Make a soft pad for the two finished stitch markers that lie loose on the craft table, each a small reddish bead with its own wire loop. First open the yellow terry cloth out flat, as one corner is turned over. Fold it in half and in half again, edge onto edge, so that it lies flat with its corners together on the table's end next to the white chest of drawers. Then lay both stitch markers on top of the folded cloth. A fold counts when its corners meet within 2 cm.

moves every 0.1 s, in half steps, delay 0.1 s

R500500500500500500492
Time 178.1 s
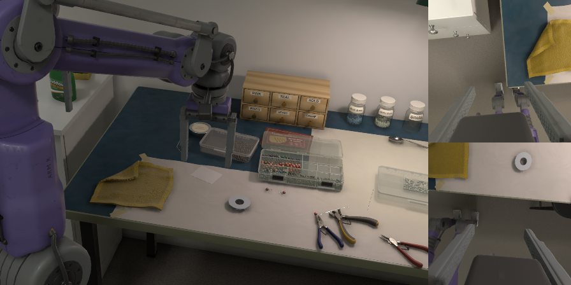C533 R506655473500600500598500482080e445560396 L412656524500600500598500482080e370567434

R491508513500492500500 L496500500
R475522533500482500478 L488500497
R460538553500470500500 L480500496
R448550570500458500485 L476500496
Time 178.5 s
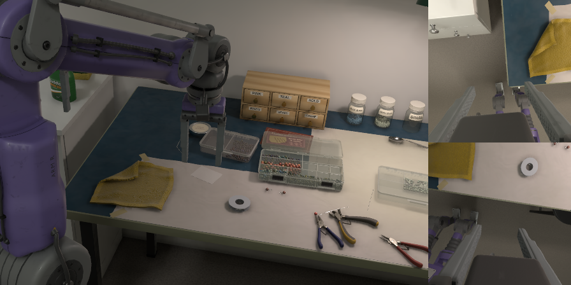C533 R502659478500600500600500492058e447561397 L411656524500600500598500482080e369566433

R441556582500452500500 L472500495
R438558585500450500485 L466500493
R436560586501450502500 L462500493
R436560586501450502484 L458500490
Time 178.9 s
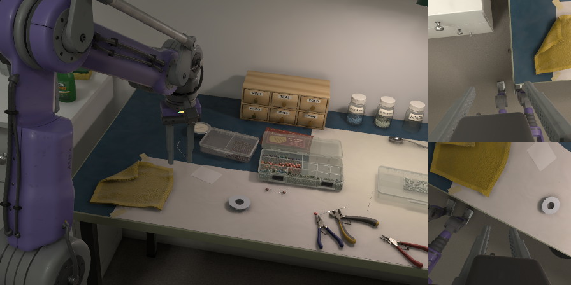C533 R490671495500600499596500527029e452563409 L404656523500600500598500482080e367565430

R436560586500450500500 L456500491
R436560586502450499485 L456500491
R439562583503452501500 L459500492
R444564576501452502500 L464500492
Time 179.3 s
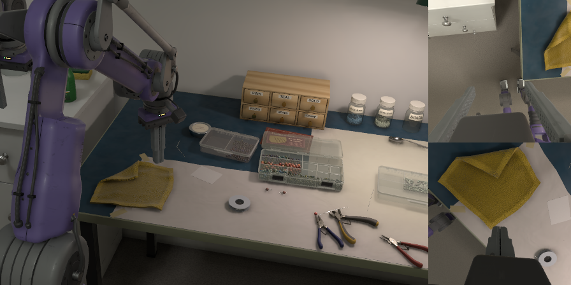C533 R476684514501600500579500561000e455570426 L395656521500600500598500482080e365564427

R458568557501464502500 L468500493
R475574533500482500500 L473500495
R491572513 L478500495
R499560503 L482500495
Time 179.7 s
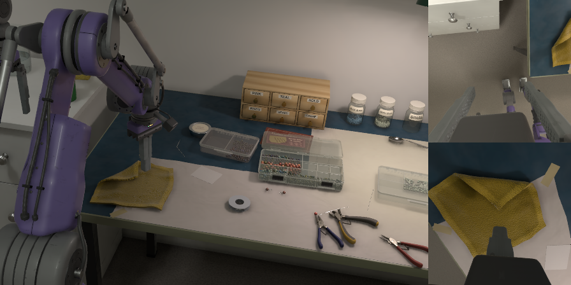C533 R468700525500600500564500577000e455580441 L388656519500600500598500482080e363563424

R500538500 L488500497
hold
hold
hold
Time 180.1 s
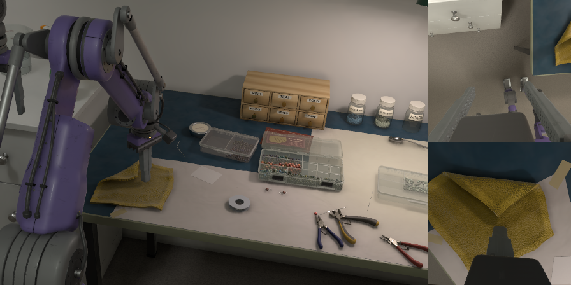C533 R468707525500600500564500577000e455584446 L386656519500600500598500482080e363562423

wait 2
R500506500
R500510500
R500510500
R500510500
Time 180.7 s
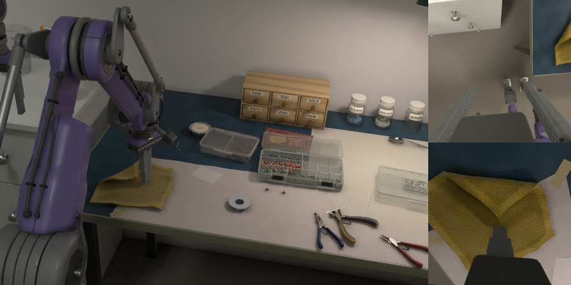C533 R468708525500600500564500577000e455584446 L386656519500600500598500482080e363562423

R500510500
R501510502
R500510500
R500510500
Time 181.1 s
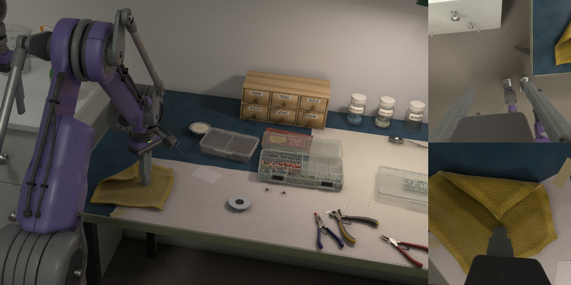C533 R468710525500600500564500577000e455586447 L386656519500600500598500482080e363562423

R500500500
hold
hold
hold
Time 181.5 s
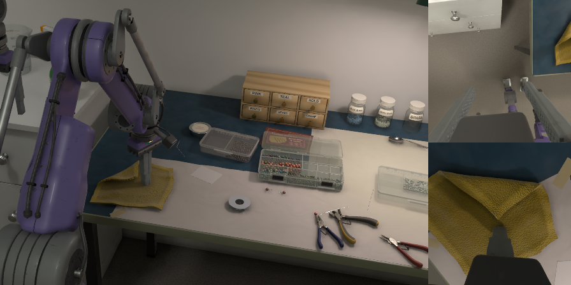C533 R468710525500600500564500577000e455586447 L386656519500600500598500482080e363562423

hold
hold
R500498500
R498496501
R486496513
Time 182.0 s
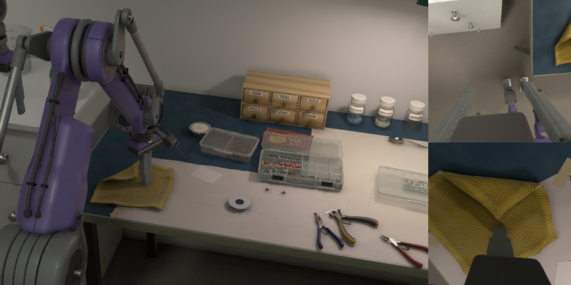C533 R468709525500600500564500577000e455586447 L386656519500600500598500482080e363562423

R470498525
R462500533
R460500533
R458500534
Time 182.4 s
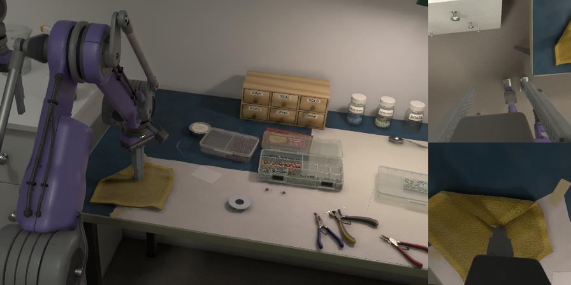C533 R461709530500600500564500577000e453587449 L386656519500600500598500482080e363562423

R458498534
R460494533
R466484531501498502510
R484464527501490502508
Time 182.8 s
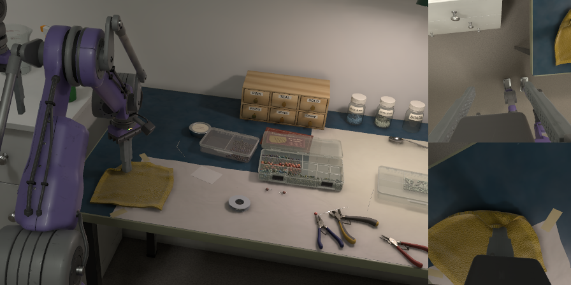C533 R453708537500600500564500577000e450591453 L386656519500600500598500482080e363562423

R510444522500480500522
R542436516502464499500
R567436511503450501531
R577440509501446502500
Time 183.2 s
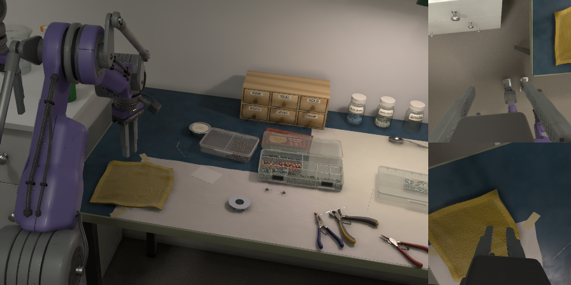C533 R457696542500600500547500588027e450589451 L386656519500600500598500482080e363562423

R576444507500448500510
R562454507500458500500
R544466504500468500500
R523482503
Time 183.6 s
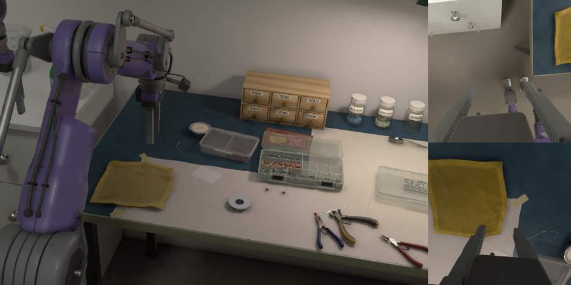C533 R472685544499600500514500599045e456586448 L386656519500600500598500482080e363562423

R507494501502494499500
hold
R498500501500500500500
R498504501
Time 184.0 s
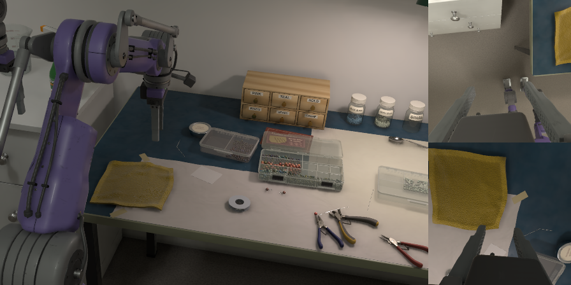C533 R474683544499600500509500600045e457586448 L386656519500600500598500482080e363562423

R486524502497500499500
R471548504495500498500
R459570506491500500500
R452582506491500500500
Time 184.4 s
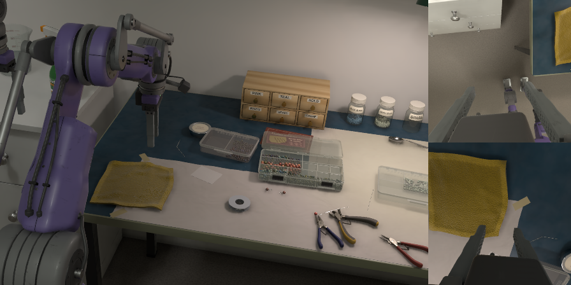C533 R470690544500600497509503600045e456589450 L386656519500600500598500482080e363562423

R460580505494500501500
R475568503496500500500
R489552500
R497538499
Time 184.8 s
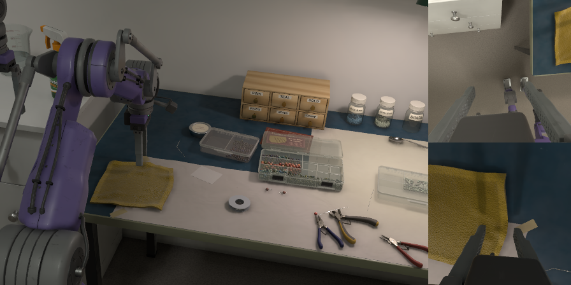C533 R462707545500600493509507599045e453598458 L386656519500600500598500482080e363562423

R502520499
R500506500500500500490
R500500496
R500500491500500500481
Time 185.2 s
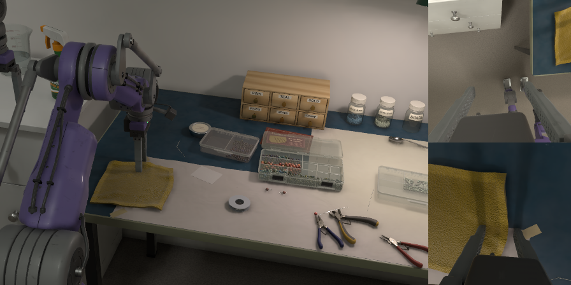C533 R462710545500600493509507599039e453600459 L386656519500600500598500482080e363562423

R500500489
R500500489500500500490
R500500489
R500500491500500500492
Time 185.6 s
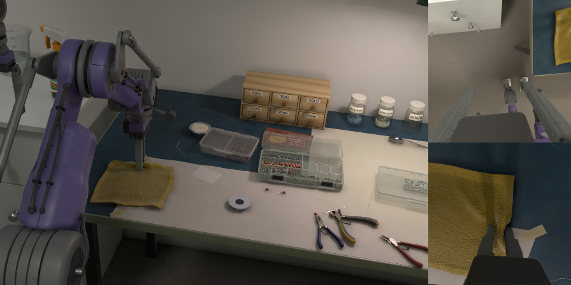C533 R462710543500600493509507599016e453599458 L386656519500600500598500482080e363562423

R500500489500500500492
R500500489
hold
hold
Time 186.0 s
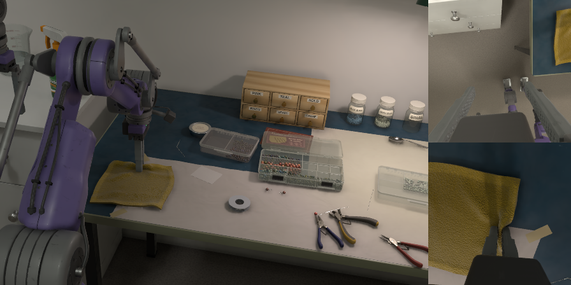C533 R462710541500600493509507599007e453597457 L386656519500600500598500482080e363562423

hold
R499482492
R499464483
R497454469504500500495
R496454458507500501500
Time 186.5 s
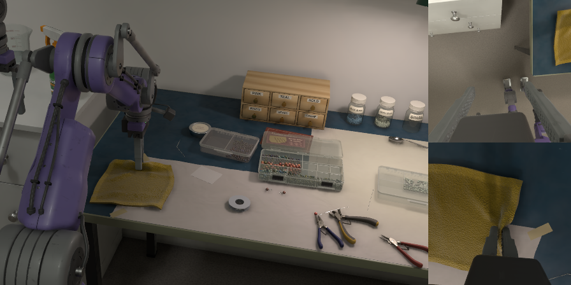C533 R462706539500600493509507599006e453594455 L386656519500600500598500482080e363562423

R497462455509500500500
R498472461509498500500
R499484478
hold
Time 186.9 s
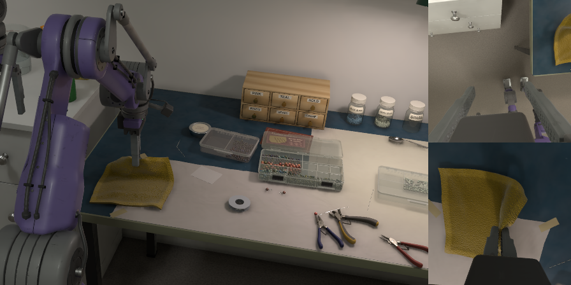C533 R461698530500600499508501600004e452582444 L386656519500600500598500482080e363562423

R500500500
hold
hold
hold
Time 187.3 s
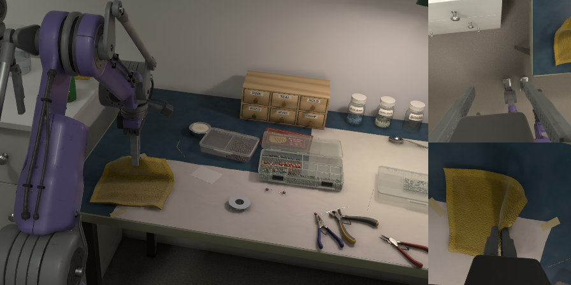C533 R461697529500600500508500600004e452581443 L386656519500600500598500482080e363562423

hold
hold
hold
hold
R497496479514502498500
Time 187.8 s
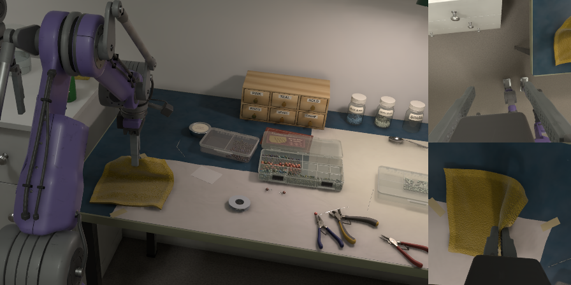C533 R461697529500600500508500600004e452581443 L386656519500600500598500482080e363562423

R496492458530502498500
R495494441540500497500
R494500433544500495500
R494512434544500495500
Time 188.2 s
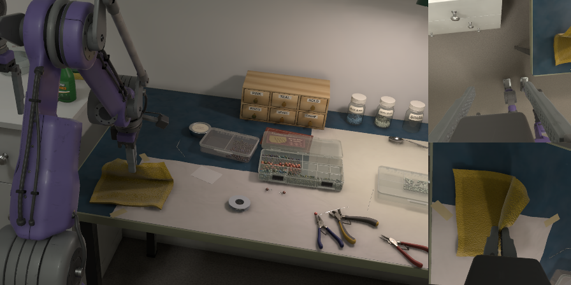C533 R460696519502597522508478597004e451573432 L386656519500600500598500482080e363562423

R495524441540500497500
R497530451532500499500
R497532460525500497500
R498532466521500497500
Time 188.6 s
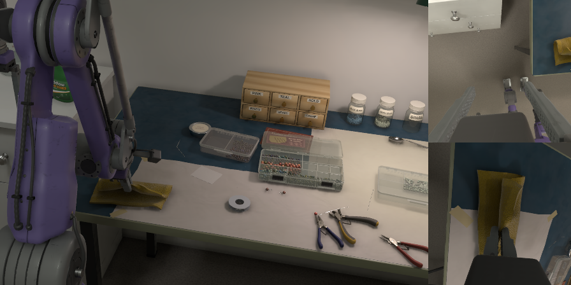C533 R459701507504587548507452587004e451569424 L386656519500600500598500482080e363562423

R498526470517500499500
R499516483509500500500
hold
R500500500500500500500
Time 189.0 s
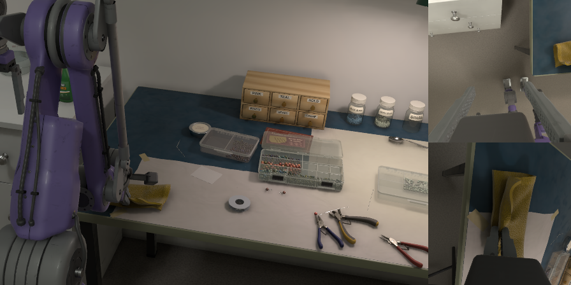C533 R459706502505582557507443582004e452573432 L386656519500600500598500482080e363562423

hold
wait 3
R500500500502500499515
hold
R500500500500500500500
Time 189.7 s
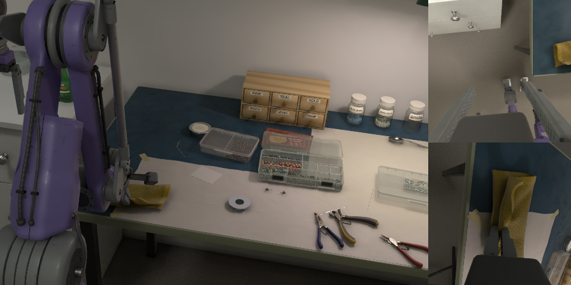C533 R459706502505582557507443582010e452573432 L386656519500600500598500482080e363562423

hold
R499498498
R498482486
R497466473500502500500
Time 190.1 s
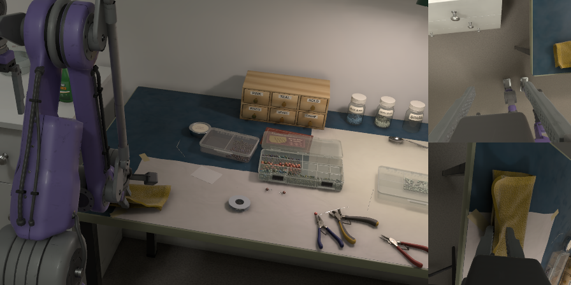C533 R459706502505582557507443582019e452573431 L386656519500600500598500482080e363562423

R491462476497514503503
R486466489492528510506
R482476504487540515500
R480484514486550517504
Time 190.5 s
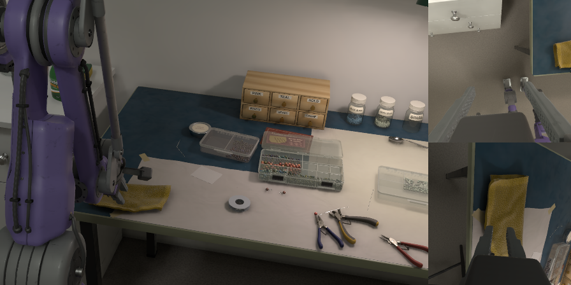C533 R457698498508584554518446582025e449566419 L386656519500600500598500482080e363562423

R479488521486556517500
R479488521484556518503
R478488523485556520500
R478490523485556520504
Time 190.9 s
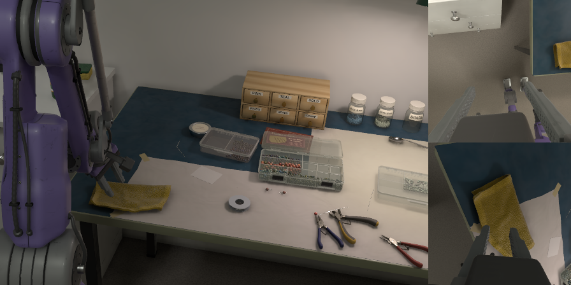C533 R452695501515591539555459573032e447565416 L386656519500600500598500482080e363562423

R478490523484556518500
R477490522484556518503
R477490522485554520500
R477490522485554520504
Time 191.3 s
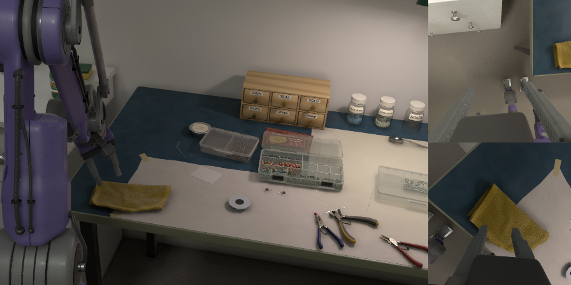C533 R447693506515597522585477547039e446566420 L386656519500600500598500482080e363562423

R478490523484556518500
R479490523484554518500
R482490519486546517500
R485492516489536514500
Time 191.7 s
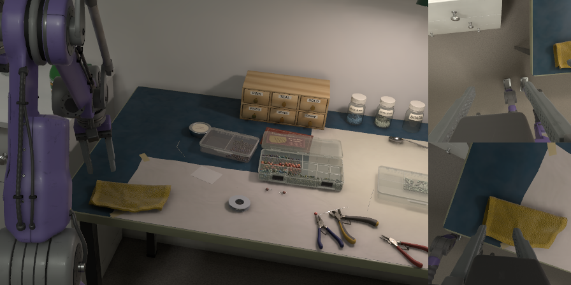C533 R443690511506600505599493510043e446570427 L386656519500600500598500482080e363562423

R493496508494522507500
R498500501499508503503
hold
R500500500
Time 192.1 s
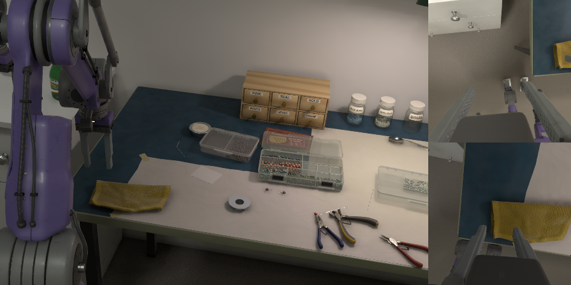C533 R441689513500600500600500492045e446571429 L386656519500600500598500482080e363562423

hold
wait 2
R492512486
R484528470
R478542455
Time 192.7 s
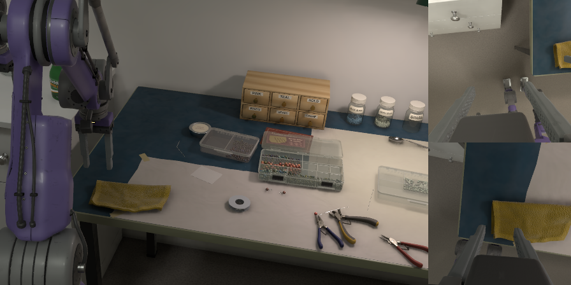C533 R440690512500600500600500492046e446571429 L386656519500600500598500482080e363562423

R475550450
R477552458
R481550473
R483538488
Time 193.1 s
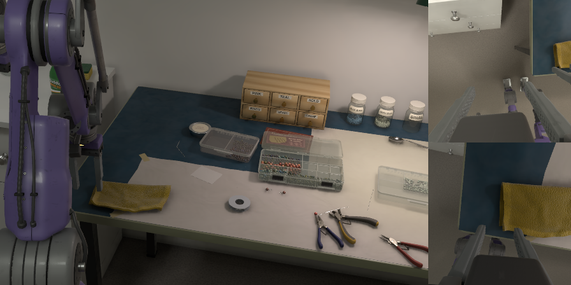C533 R435701503500600500600500492046e444572430 L386656519500600500598500482080e363562423

R484528494
R486520498
R487512501
R493486503
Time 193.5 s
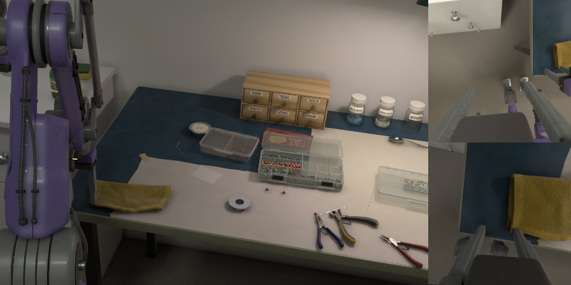C533 R431707501500600500600500492046e442575435 L386656519500600500598500482080e363562423

R502462505499500498500
R520456524499498494500
R533462544500496487500
R534474550501496487500
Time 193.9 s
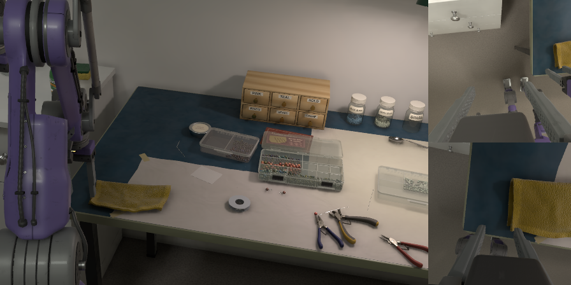C533 R432702503502600500600498493046e443573432 L386656519500600500598500482080e363562423

R528486542500496489500
R517494523499498494500
hold
hold
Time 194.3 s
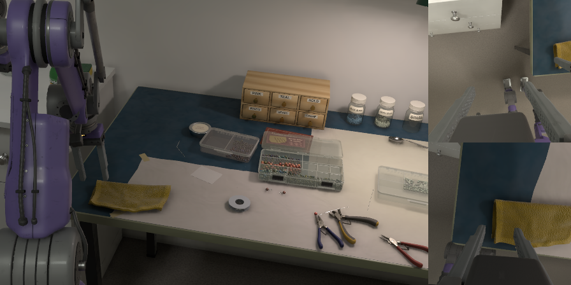C533 R438698512510599499599490495046e443574434 L386656519500600500598500482080e363562423

hold
R502516505501500497500
R504534509500500496500
R501544508
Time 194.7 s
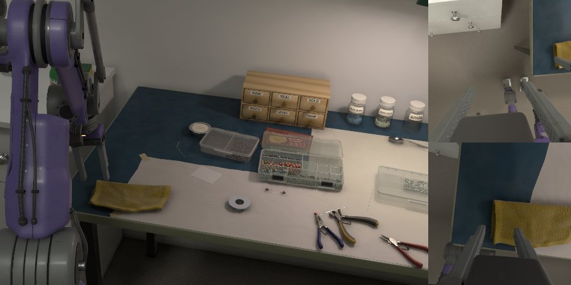C533 R438699512511599500599489495046e443575435 L386656519500600500598500482080e363562423

R500544504
R500536500
R500524500
R500512500
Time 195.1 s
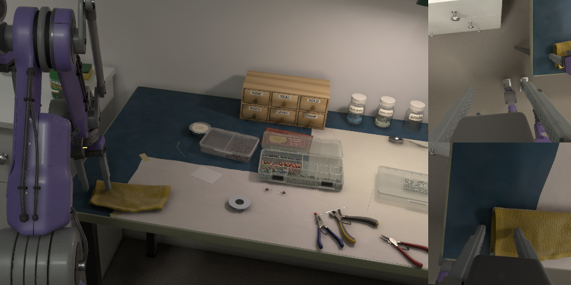C533 R439708513512599499599488495046e442580442 L386656519500600500598500482080e363562423

R500504500500500500490
R504502500
R508500499500500500481
R509500500
